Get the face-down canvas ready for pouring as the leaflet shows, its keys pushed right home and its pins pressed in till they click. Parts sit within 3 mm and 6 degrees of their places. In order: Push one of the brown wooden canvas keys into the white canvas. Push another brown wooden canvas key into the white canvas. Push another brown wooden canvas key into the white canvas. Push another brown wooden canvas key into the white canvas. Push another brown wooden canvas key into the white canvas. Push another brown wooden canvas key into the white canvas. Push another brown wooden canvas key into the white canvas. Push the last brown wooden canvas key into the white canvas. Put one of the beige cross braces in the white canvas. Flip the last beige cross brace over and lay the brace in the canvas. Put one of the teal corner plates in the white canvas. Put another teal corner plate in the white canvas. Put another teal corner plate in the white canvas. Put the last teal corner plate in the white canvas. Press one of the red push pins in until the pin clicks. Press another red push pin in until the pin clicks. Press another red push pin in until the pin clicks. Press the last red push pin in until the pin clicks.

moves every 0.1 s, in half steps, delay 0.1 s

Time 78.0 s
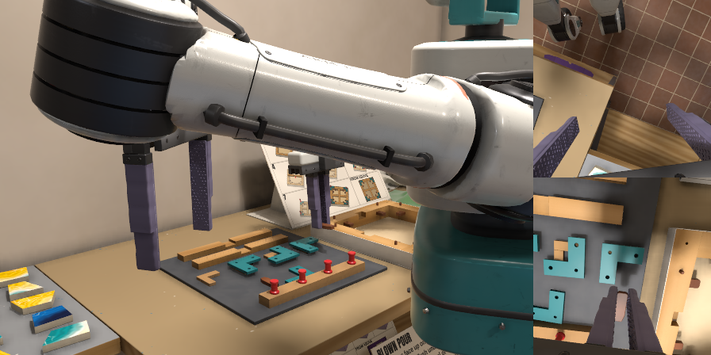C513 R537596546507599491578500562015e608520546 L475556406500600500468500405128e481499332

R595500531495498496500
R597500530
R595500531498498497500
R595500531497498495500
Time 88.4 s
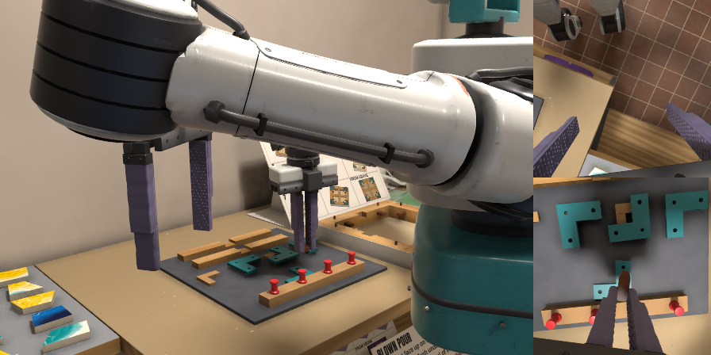C513 R524596512503600503593497537015e590524548 L475556406500600500468500405128e481499332

R582500557507534495500
R582500557507536495500
R582500557505536497500
R584500556505536497500
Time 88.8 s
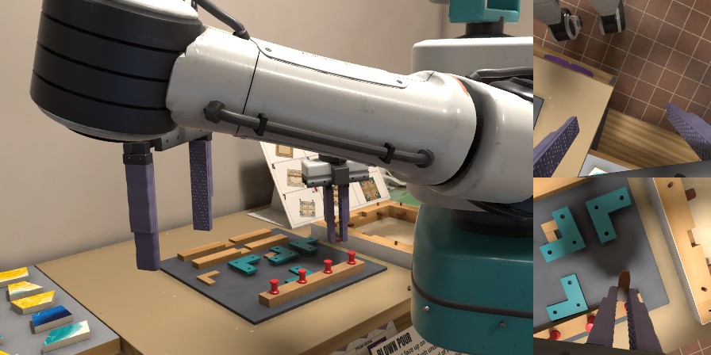C513 R542596525506600506599494511015e611519545 L475556406500600500469500405128e481499332

R582500557505536497500
R582500557508534497500e582478464
R582500557508534497500
R582500557509536499500
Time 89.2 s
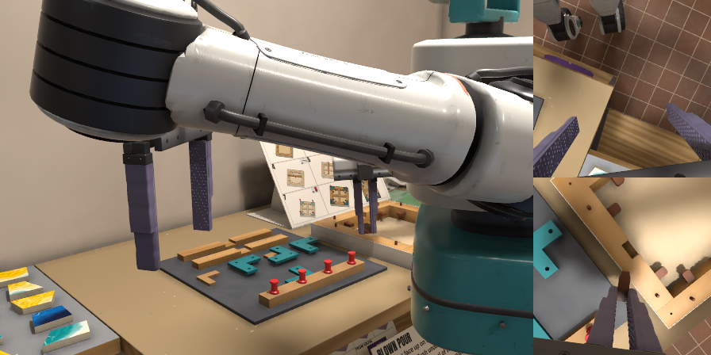C513 R560596538509599508598492484015e629513537 L475556406500600500468500405128e481499332

R582500557508536497500
R582500557507534500500
R582500557507534500500e551486454
R582498557509536499500e542488458
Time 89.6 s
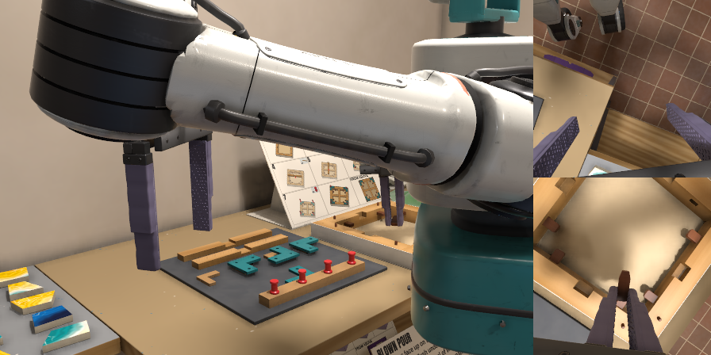C513 R578596550512599510590493458015e642508527 L475556406500600500469500405128e481499332

R580498558509536499500e537492462
R582500557509534499500
R581502556510534500500
R569510549509528499500
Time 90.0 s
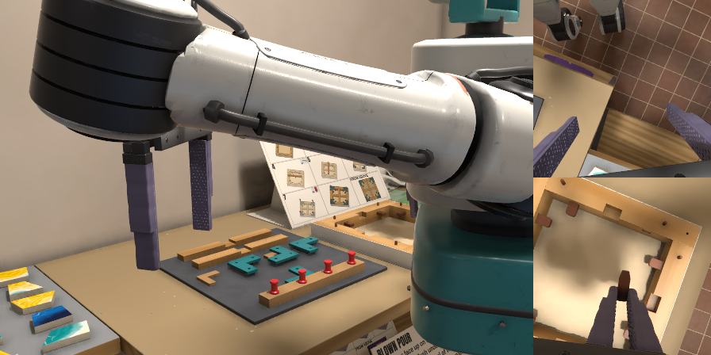C513 R596596563515598512576496435015e649506520 L475556406500600500468500405128e481499332

R554520538507522500500
R531524522504514499500
R513522508
R504514502
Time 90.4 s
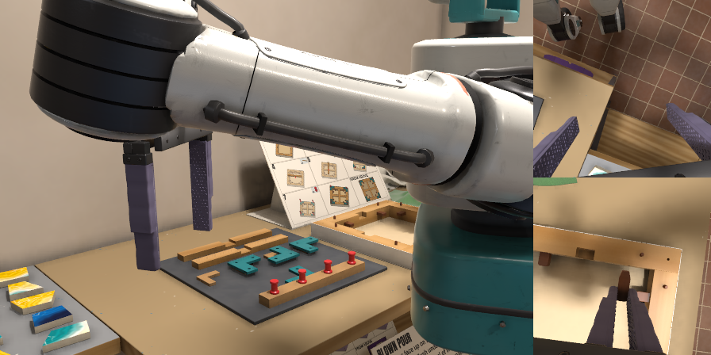C513 R606600570517598514566499425015e650506519 L475556406500600500468500405128e481499332

R500504500
hold
hold
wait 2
R501512502501502502500
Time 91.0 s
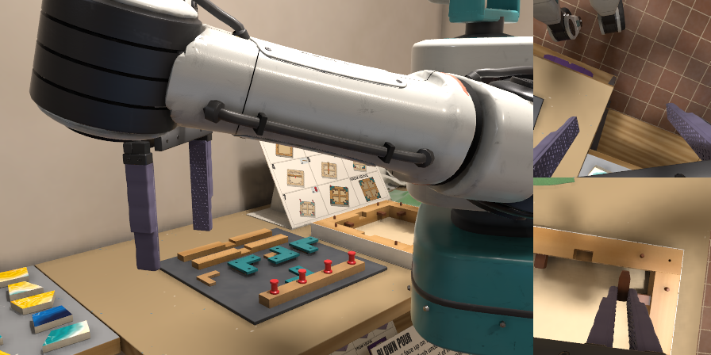C513 R606602570517597514566499425015e649506519 L475556406500600500469500405128e481499332

R502526503e500512503
R503532505
R503528505502502499500
R503516505
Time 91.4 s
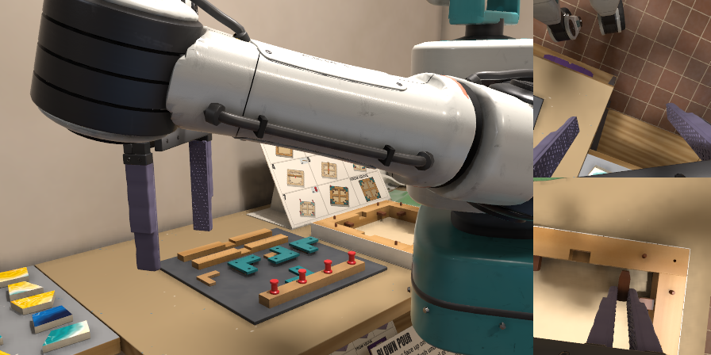C513 R607608571517597515565500424015e649508520 L475556406500600500468500405128e481499332

R505508504
R505504504
R504504502500500503508
R503502500495500506500
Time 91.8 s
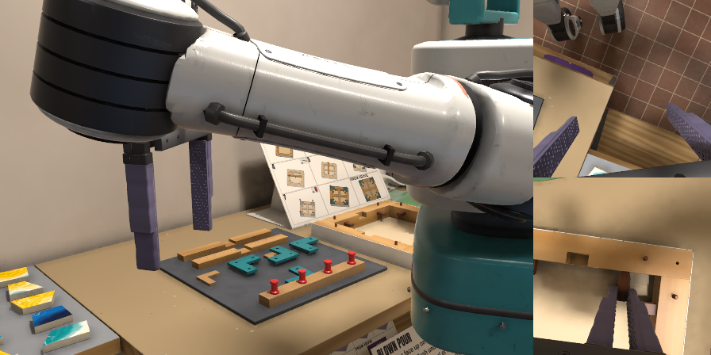C513 R607609571517597515565501424015e648508521 L475556406500600500469500405128e481499332

R503498500490500510500
R503496500484500516500
R502492503483500522500
R506492505487502516500
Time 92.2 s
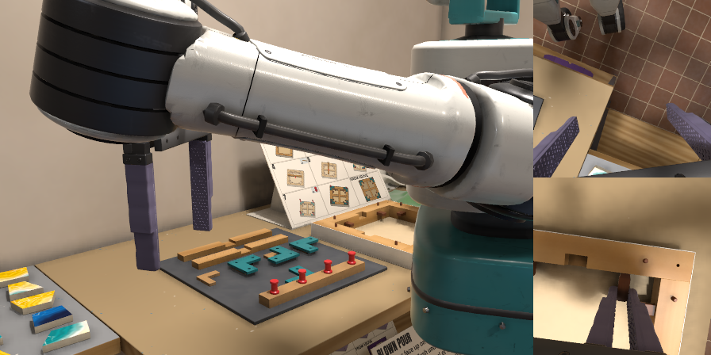C513 R608608572505600504565500424015e651509518 L475556406500600500468500405128e481499332

R509494509493500510500
R511498512496500505500
R514498512
R512500511
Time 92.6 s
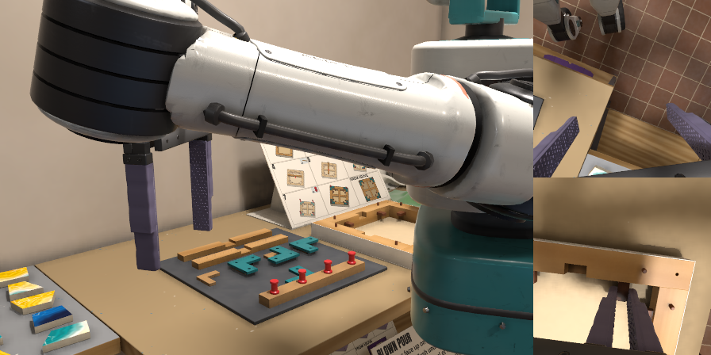C513 R610607574500600500564500423015e651510518 L475556406500600500468500405128e481499332

R510500507
hold
hold
R501500502500500500515
R501500502500500500509
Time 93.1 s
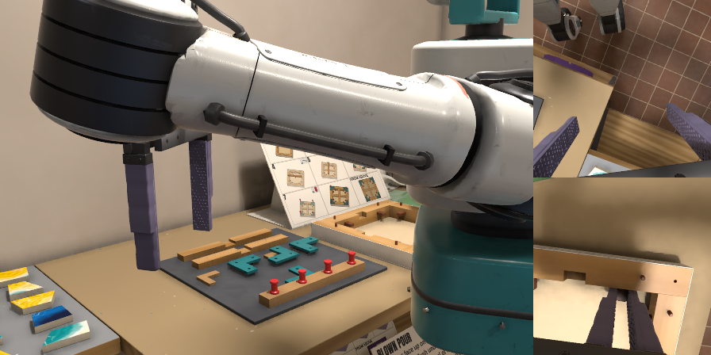C513 R611607575500600500564500423015e651511518 L475556406500600500469500405128e481499332

hold
hold
hold
hold
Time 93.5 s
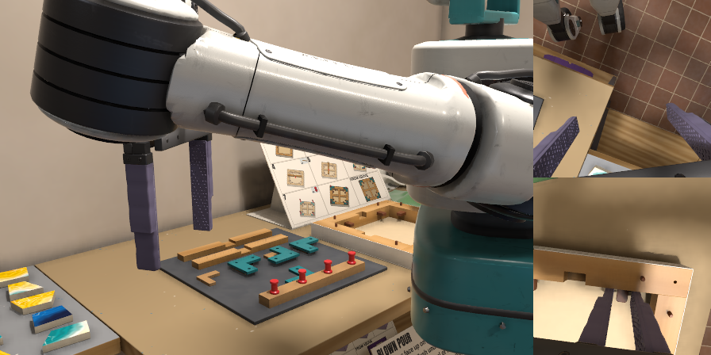C513 R611607575500600500564500423024e651511518 L475556406500600500469500405128e481499332

R499498498
R499492498
R496480498
R490464497e504496495
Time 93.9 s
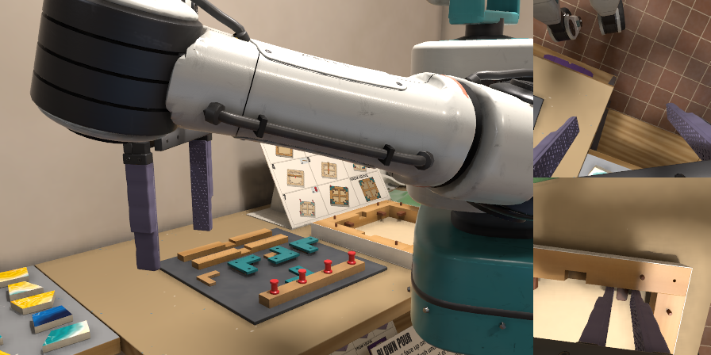C513 R611605575500600500564500423024e651510517 L475556406500600500469500405128e481499332

R479452495500500500514e504496495
R452460495e491496511
R425476494e478498528
R405490494e463506545
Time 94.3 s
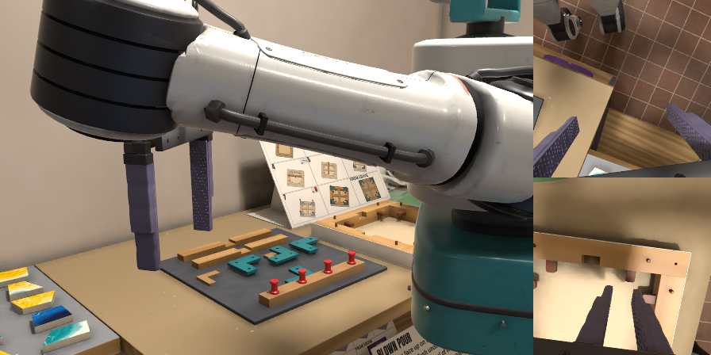C513 R601597573500600501564501423038e650509519 L475556406500600500468500405128e481499332

R397496492e457510550
R393500490e448514554
R391502488
R391500491
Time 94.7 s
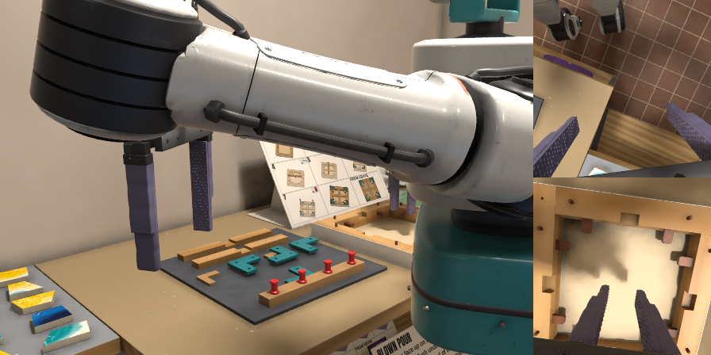C513 R578596571500600500564500423038e639512531 L475556406500600500469500405128e481499332

R393500490
R393500490
R393500490
R393500490
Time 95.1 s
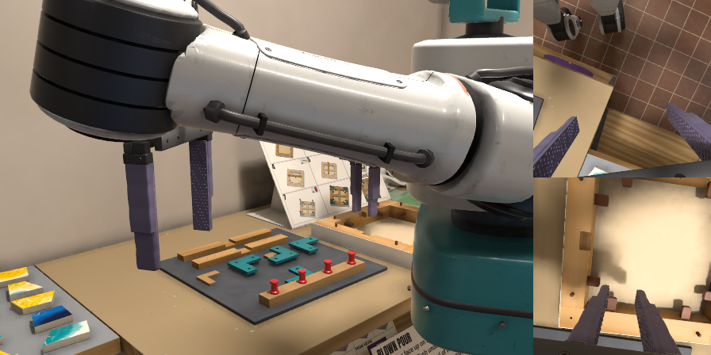C513 R554596569500600500564500423038e623515541 L475556406500600500469500405128e481499332

R391500491
R391500491
R393500490
R394500492501502502500
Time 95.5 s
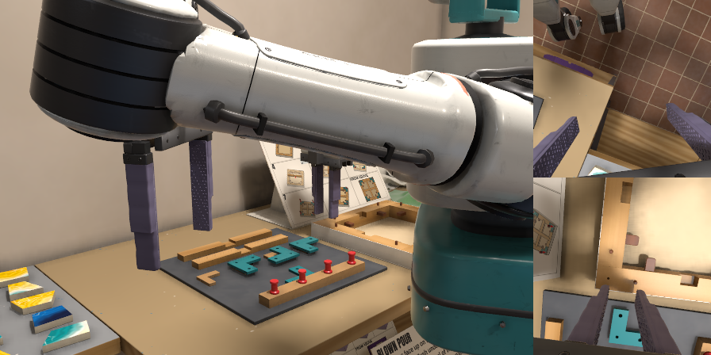C513 R531596567500600500564500423038e602521547 L475556406500600500468500405128e481499332

R393500490e399512510
R391498491
R391498491
R394502492
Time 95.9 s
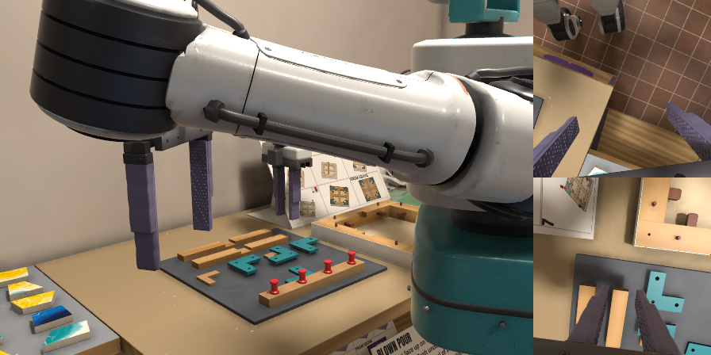C513 R507596564500600500563500423038e580524548 L475556406500600500468500405128e481499332

R397504492
R414514492
R438528495
R467532499
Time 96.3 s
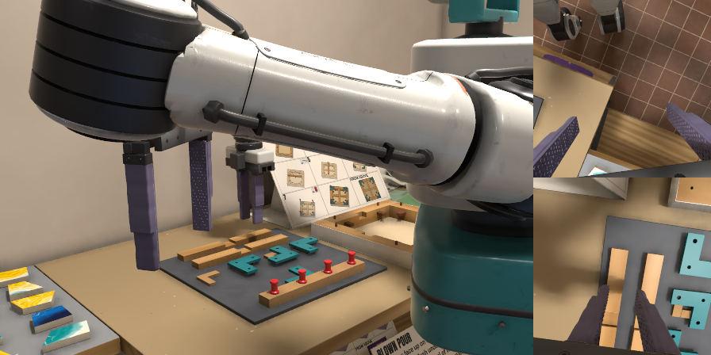C513 R488599563500600500564500423038e560526542 L475556406500600500468500405128e481499332

R488528501
R497516502
hold
hold
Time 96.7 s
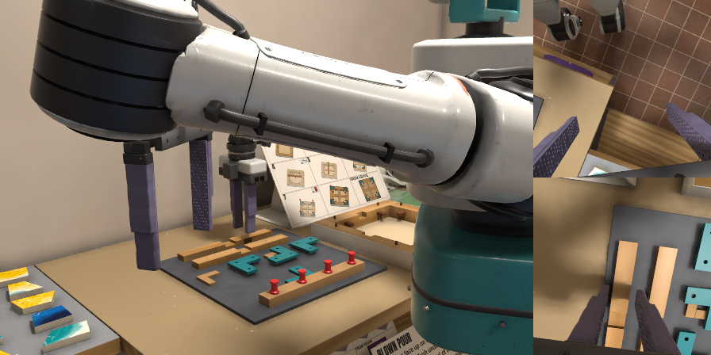C513 R487603563500600500564500423038e558528541 L475556406500600500468500405128e481499332

hold
R500508500
R500518500
R500526500
R498530501
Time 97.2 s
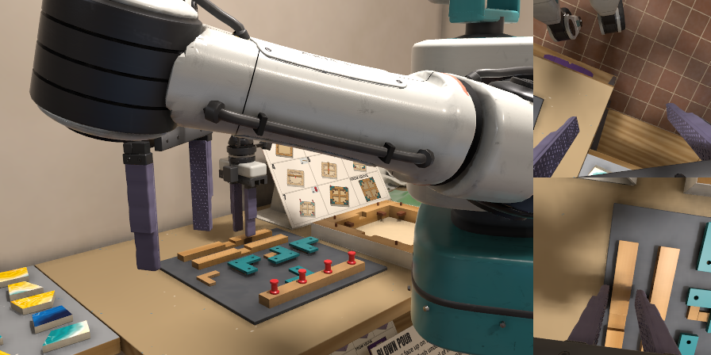C513 R487607563500600500564500423038e558529541 L475556406500600500469500405128e481499332

R498526501
R500516500
R500506500
hold
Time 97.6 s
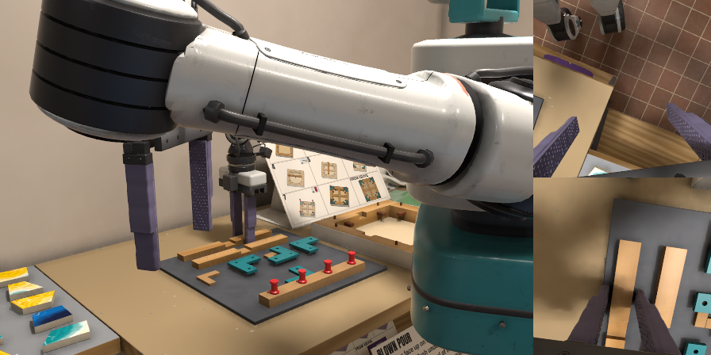C513 R486610563500600500564500423038e557531540 L475556406500600500469500405128e481499332

R500500500500500500462
hold
hold
hold
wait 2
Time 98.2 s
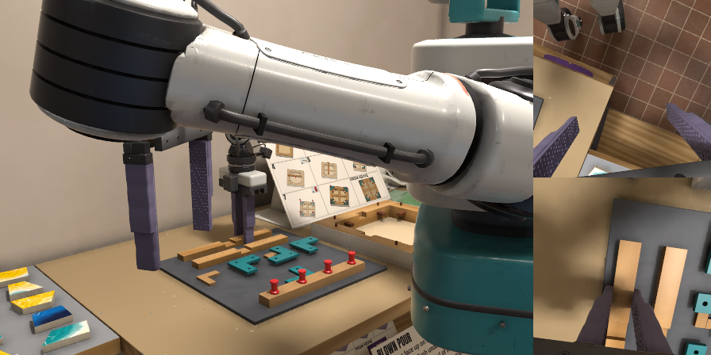C513 R486610563500600500564500423027e557531540 L475556406500600500469500405128e481499332

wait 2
R500488500
R500472500
R500448500
R503430500
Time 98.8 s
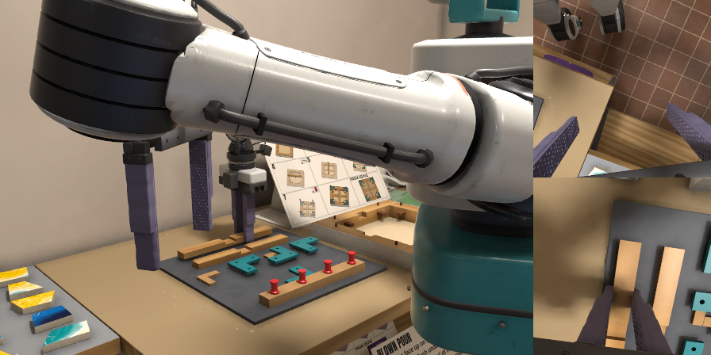C513 R487606563500600501564501423027e558528541 L475556406500600500469500405128e481499332

R521434502497498500500
R543448506496498498500
R569470510496500498500
R590488513496500498500
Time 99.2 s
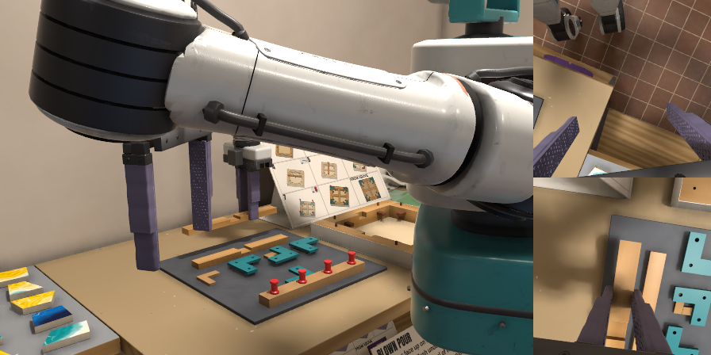C513 R493593564500600499564499423027e568524545 L475556406500600500468500405128e481499332

R602498513495500496500
R608500514495500496500
R606500515495498496500
R605500514493498497500
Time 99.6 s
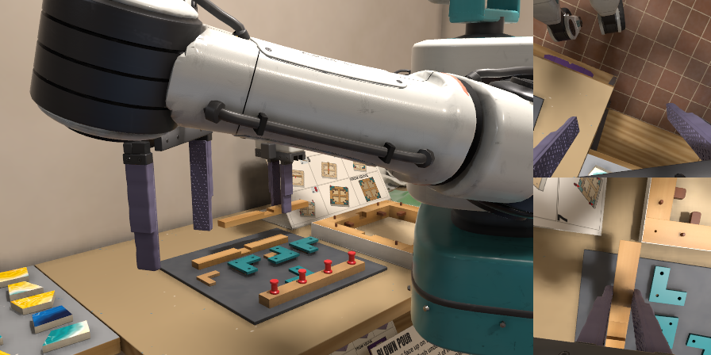C513 R515593567502600497564497423027e589522548 L475556406500600500468500405128e481499332

R605500514495500496500
R606500515495500496500
R606500515495500496500
R605500514495500496500
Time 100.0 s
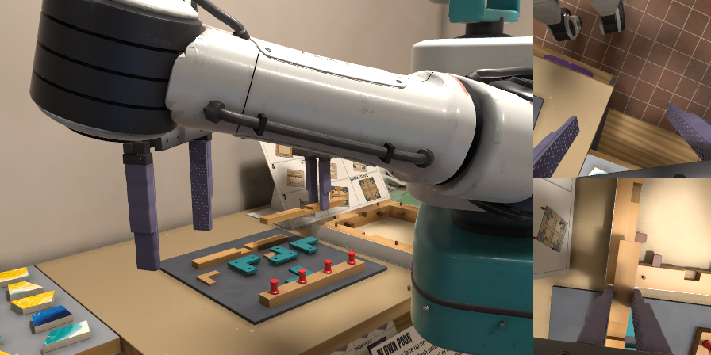C513 R539593571504600494565493424027e608519546 L475556406500600500469500405128e481499332

R605500514495498496500
R605498514e570484475
R606500515496500498500e565490474
R606500515495500496500
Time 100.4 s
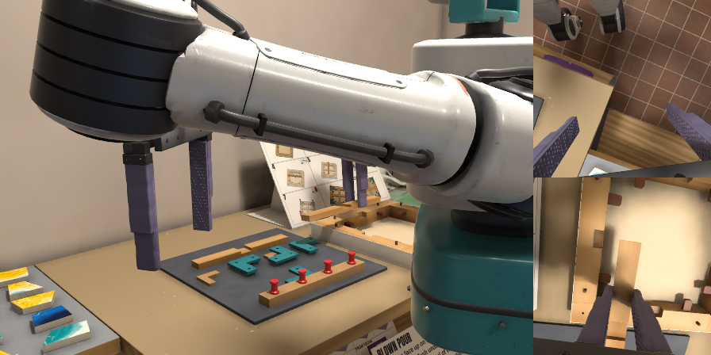C513 R562593574506599491565489425027e623516541 L475556406500600500469500405128e481499332

R605500517495500496500
R604502515495500496500
R587512512
R567522509499500498500
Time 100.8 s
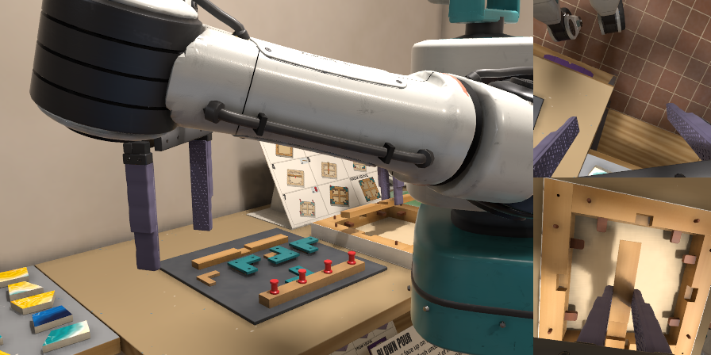C513 R584593577507599487565485425027e633512535 L475556406500600500468500405128e481499332

R538526505499498498500e513504491
R515522504
R502514503
hold
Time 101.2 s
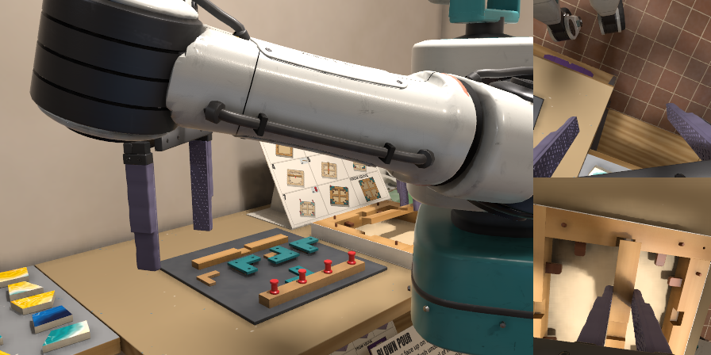C513 R591598579508599486566484426027e635513534 L475556406500600500469500405128e481499332

hold
hold
hold
R499510498500502500500
R499520498
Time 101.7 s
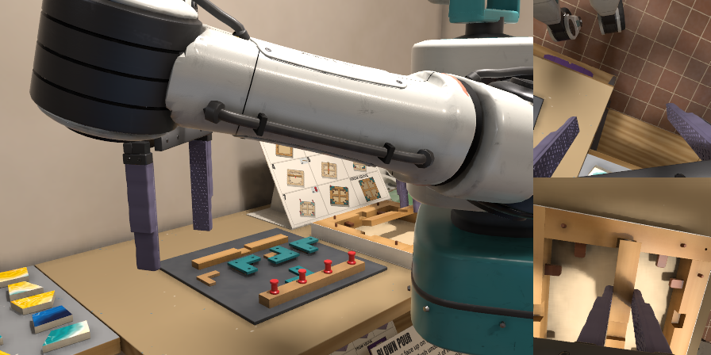C513 R591599579508599486565484426027e635513534 L475556406500600500469500405128e481499332

R500520500501502502500
R503514500
R504508502
R503502505
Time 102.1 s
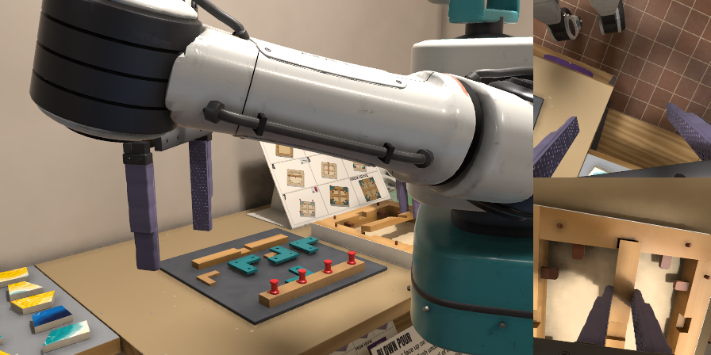C513 R591603578508599487565485425027e634513534 L475556406500600500468500405128e481499332

R502502503502500496500
R501506502505500494500
R498504504
R497502507503500500500
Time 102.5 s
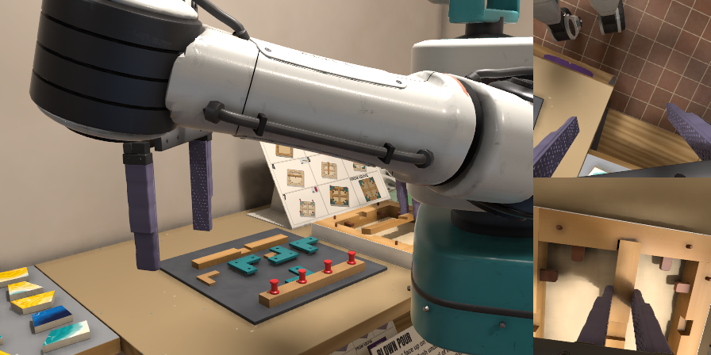C513 R592603579510599489564485425027e634513535 L475556406500600500469500405128e481499332

R497502507510500507500
R498504504516500513500
R498506501516500513500
R500506500511500509500
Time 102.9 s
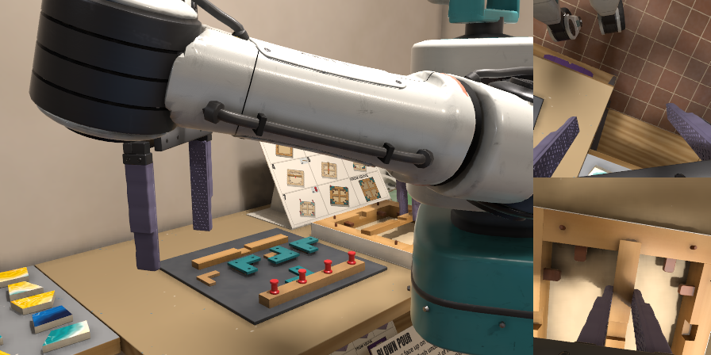C513 R591604580504600497565495424027e639512531 L475556406500600500468500405128e481499332

R500508497505500507500
R500510497
R500510497
R500508497
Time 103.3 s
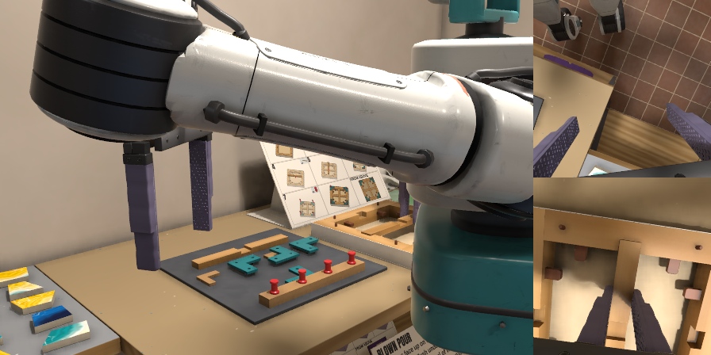C513 R591606580500600501565501424027e640511529 L475556406500600500469500405128e481499332

hold
hold
R500504497499500498515
R500504497499500498511
hold
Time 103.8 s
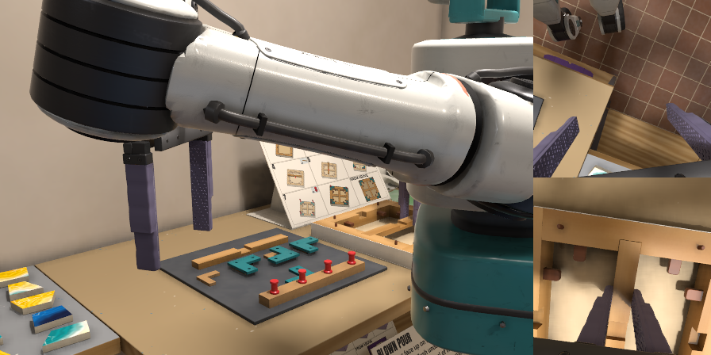C513 R591606580500600501565500424027e640512529 L475556406500600500468500405128e481499332

hold
R500498500500500500500
R500488500
R500478500
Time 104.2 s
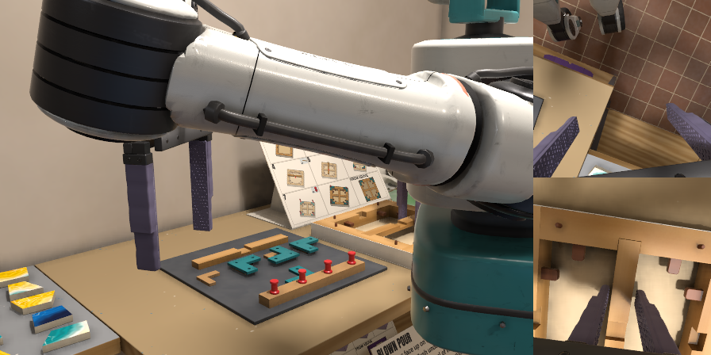C513 R591607579500600500565500424038e640511529 L475556406500600500469500405128e481499332

R492462499e507504495
R478452493
R452462487
R429480479
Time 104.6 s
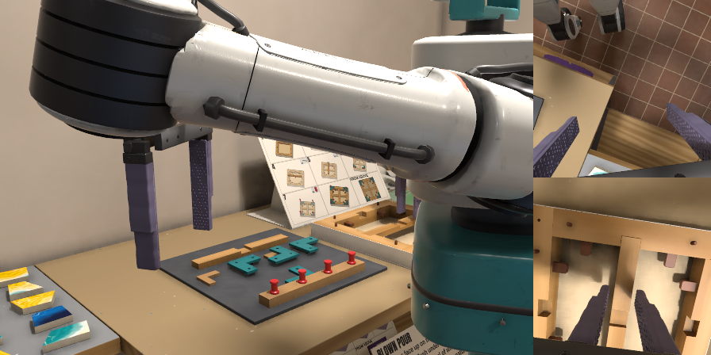C513 R588598578500600500565500424038e640511529 L475556406500600500468500405128e481498332

R410490473
R402498472500502500500
R399500471e446522538
R399500471e440522537
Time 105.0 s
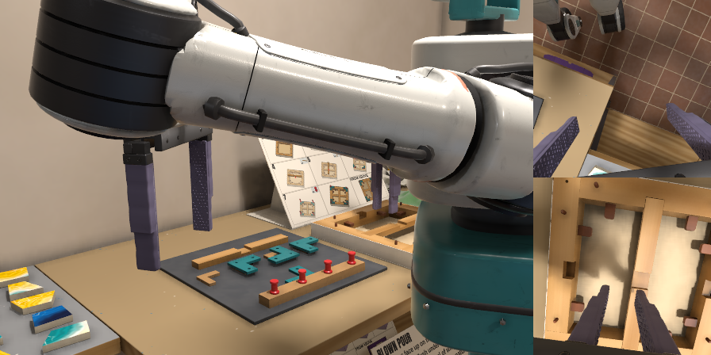C513 R568596572501600500565500424038e630514537 L475556406500600500469500405128e481499332

R397500472
R399500471
R399500471
R399500471
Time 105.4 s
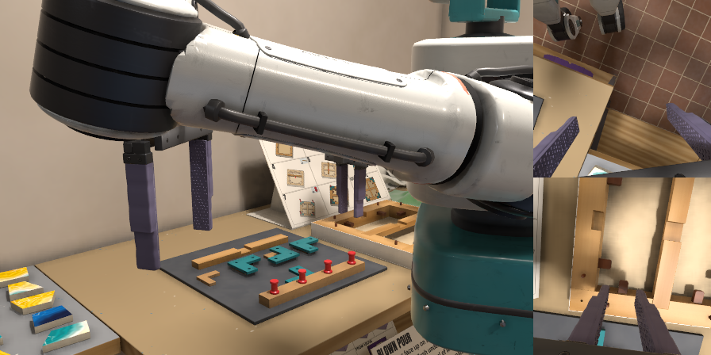C513 R546596566501600500565500424038e614518544 L475556406500600500469500405128e481499332

R397500472500502503500
R399500471
R398500469
R398500469500500500500
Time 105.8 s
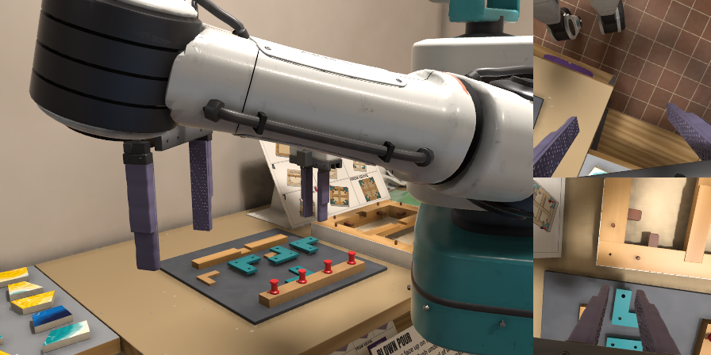C513 R524596559500600500564500423038e595522548 L475556406500600500468500405128e481499332

R399500471
R403504473
R419516476e424504490
R440526484e443506489
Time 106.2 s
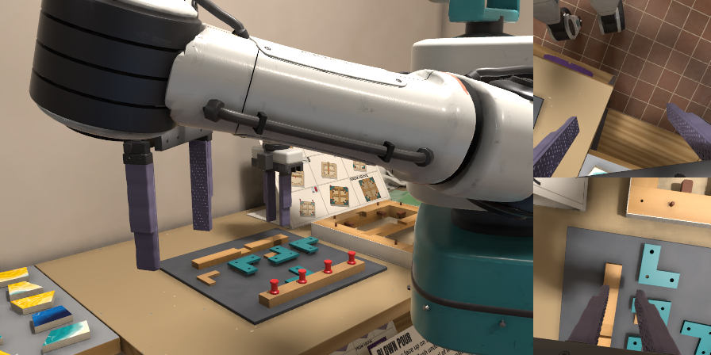C513 R502597553501600499564499423038e575525547 L475556406500600500469500405128e481499332

R467530491
R488528496
R498518501
hold
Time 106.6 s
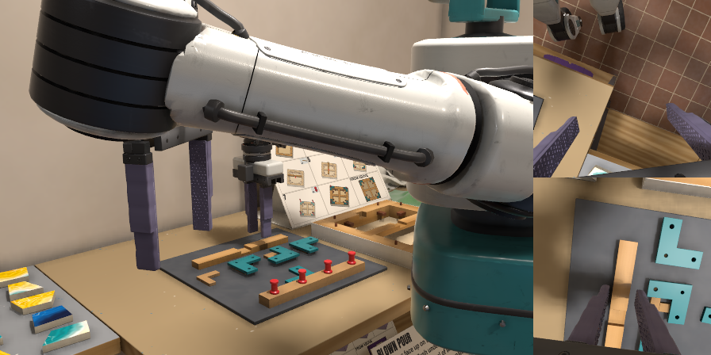C513 R496603551500600500564499423038e570527545 L475556406500600500468500405128e481499332

hold
hold
R500508500
R500516500
